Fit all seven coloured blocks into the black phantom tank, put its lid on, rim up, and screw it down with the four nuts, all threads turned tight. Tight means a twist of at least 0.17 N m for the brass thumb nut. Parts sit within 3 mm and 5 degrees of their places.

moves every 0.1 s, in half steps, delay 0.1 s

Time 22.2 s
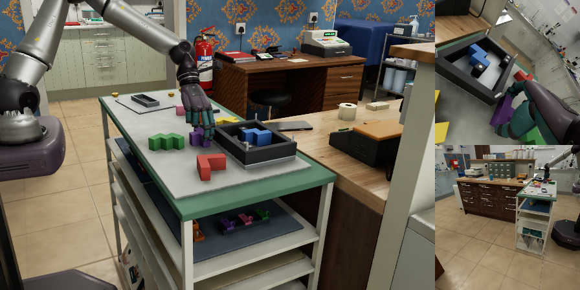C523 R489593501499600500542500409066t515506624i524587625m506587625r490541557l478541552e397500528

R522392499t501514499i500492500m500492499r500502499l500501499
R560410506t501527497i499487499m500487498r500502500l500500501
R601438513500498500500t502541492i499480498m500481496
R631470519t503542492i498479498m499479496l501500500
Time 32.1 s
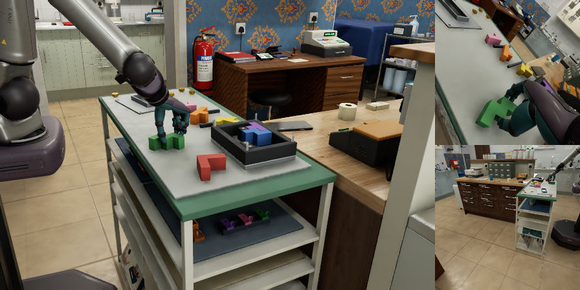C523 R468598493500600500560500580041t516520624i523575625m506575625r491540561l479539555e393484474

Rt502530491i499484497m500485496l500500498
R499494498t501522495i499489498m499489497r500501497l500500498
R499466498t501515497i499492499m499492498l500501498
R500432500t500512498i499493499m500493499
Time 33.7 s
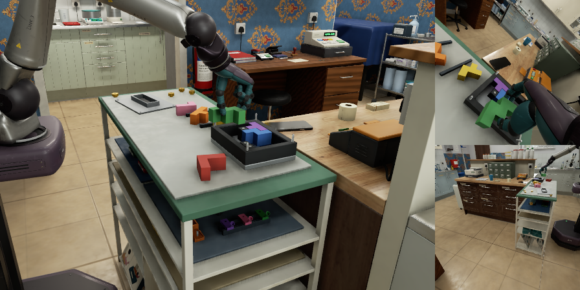C523 R516576487499600500585501553041t515519624i523575625m506575625r490543556l478541551e416493478

R580538488499520498500t500516497i500492499
R545550494t501522495i499489498m500489497
R516540496t502527493i499487497m500487496
R504520498t502530492i499486497m500486496
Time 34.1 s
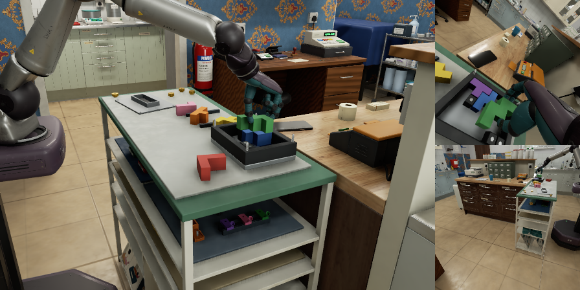C523 R530583485499600500590501544042t515518624i524575626m506575625r490543556l478541551e425500479

Rt503533490i499485496m500484495
Ri498484497
Ri498485497
hold
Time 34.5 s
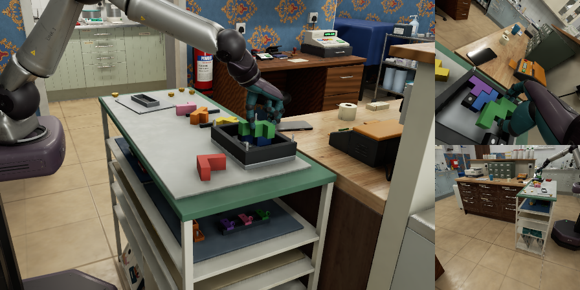C523 R530585485500600500590500544041t515519624i524575625m507575625r490543556l478541551e425500479

Rt503530492i498485497m499485496
Rt503528493i499486497m499486496
Rt503526493i499488497m499487496
Rt502523495i499489498m499488497
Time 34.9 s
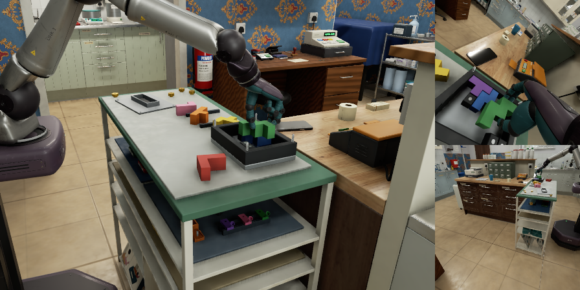C523 R530585485500600500590500544041t515519624i524575625m506575625r490543556l478541551e425500479

Rt502522495i499490498m499489497
Rt502523495i499489498
Rt502524494m500488497
Rt502527493i499487498m500487496
Rt502530491i498485497m500485495
Rt503532491i498484497m500484495
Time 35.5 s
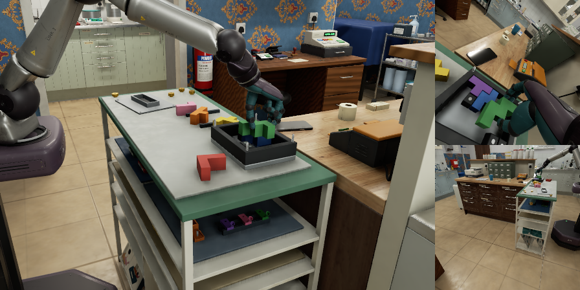C523 R530585485500600500590500544041t515519624i524575625m506575625r490543556l478541551e425500479

R498496501
Rm499485495
Rt502530492i499486497
Rt502528492i499487497m499487496
Rt502526493i499488497
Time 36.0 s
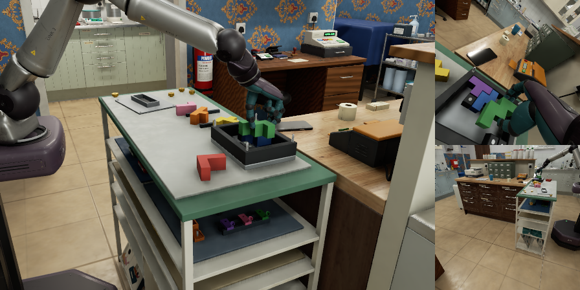C523 R530584485500600500590500544041t515519624i524575625m506575625r490543556l478541551e425500479

Rm500488497
R499500498503500501500i499488498
R499502498505500502500t502527493i499487498m500487496
R499508498508500502500
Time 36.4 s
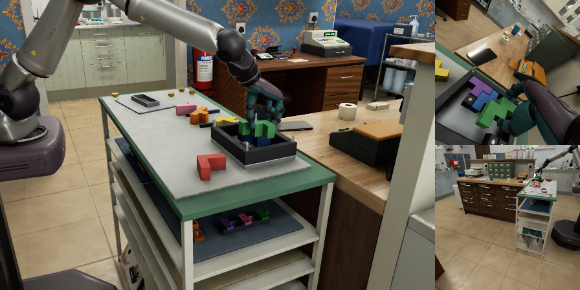C523 R530585485499600501590500544041t515519624i524575625m506575625r490543556l478541551e426500478

R499514498
R498522501
R499528503t502525493i499488497m500487496
R500534504
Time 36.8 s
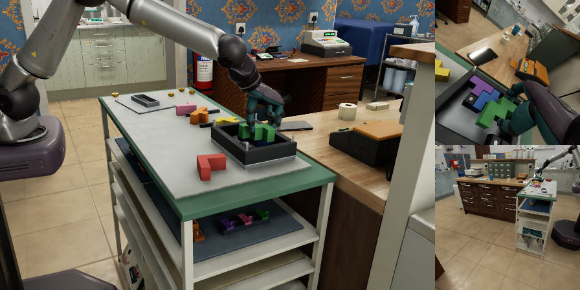C523 R530588485498600504590500544041t515519624i524575625m506575625r490543556l478541551e427501477

R499538503
R498532501t501513498i499494499m499494498
R498518501t500501500i500500501m499500500
Rt500498500i500502500m500502500
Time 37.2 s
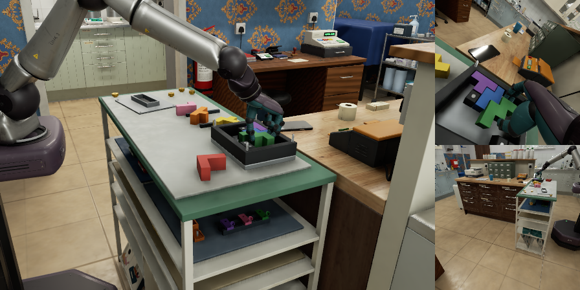C523 R530594486498600504590500544043t515518624i524576625m506576625r490543556l478541551e429503476

Rt500496500i500504500m500504500
Rt500494500i500506500m500506500r500499502l500499502
Ri500505500r500500504l500499504
Rt500498500i500502500m500502500r500499504l500499503
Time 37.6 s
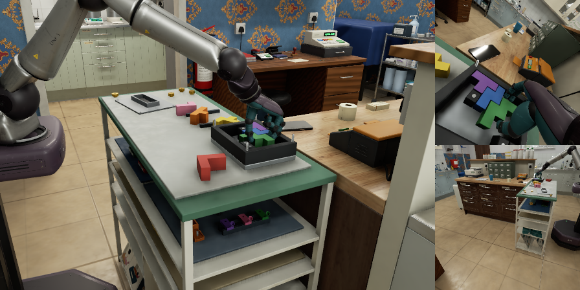C523 R531594486498600504590500544055t515512624i524581626m506581625r490543558l478540553e429503476

Rr500497504l501499505
Rt500501500i500499500m500499500r500497504
Rr500499504l501499504
Rr500501503l500500502
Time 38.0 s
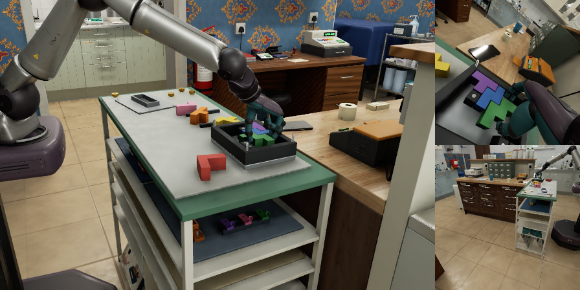C523 R531594486498600504590500544054t515512624i524581626m506581625r490540563l479539558e429503476

Rr500500502
Rr500500502
hold
R497478499
R496444502
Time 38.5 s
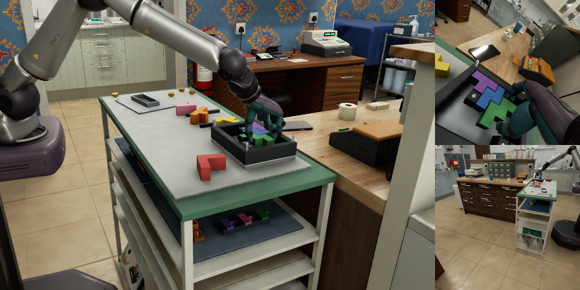C523 R530594486498600504590500544054t515512624i524581626m506581625r490540566l479539559e429503476

R482422521499508498500t500497500i500504500m500504500
R457428555497522499500
R433452589498534501500t500497500i500503500
R420474612496542502500
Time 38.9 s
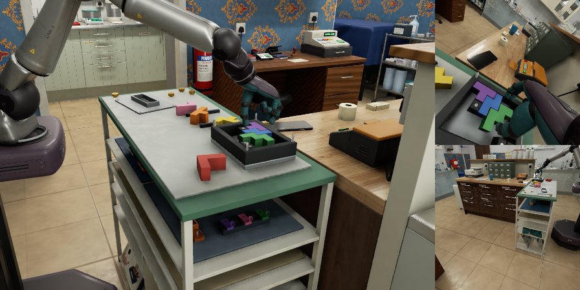C523 R525582494499600503594500534060t515510624i524585626m506585625r490540566l479539559e419496484

R412490619498544501500
R410496623497546499500e411474595
R410498623497546499500e415482586
R411498624497546499500e422490577
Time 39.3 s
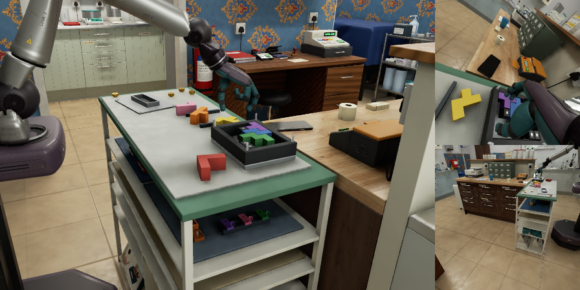C523 R510581515499600502600500507061t515509624i524585626m506585625r490540566l479539559e404490501

R411498624496548500500e429498573
R409500625496548500500
R413504621497548499500
R422518607497542499500
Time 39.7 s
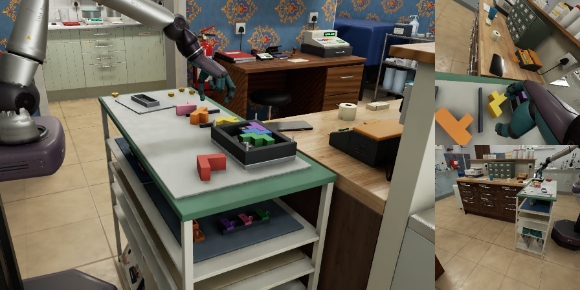C523 R494581537500600501598500479061t515509624i524585626m506585625r490540566l479539559e391490514

R438534582497534499500
R462552551497522499500
R480558522
R493542504
